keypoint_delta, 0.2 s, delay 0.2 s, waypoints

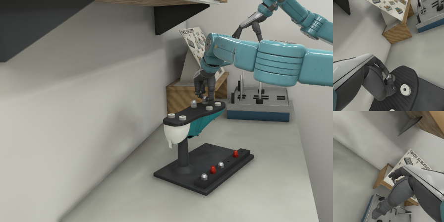R 335 117 1321, 0 100 0, -88 0 48, 96, tips 15 -12 123, 21 106 124, 4 106 125. L 118 273 1035, 0 100 0, 44 0 -90, 5, tips 18 -32 106, 18 -61 107, 7 -43 65. Base. Camera 470, -1 28 96, 100 5 0

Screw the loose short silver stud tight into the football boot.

R500500500 L499500503488500503509500498t500498500i500503499m500500500 B499500500
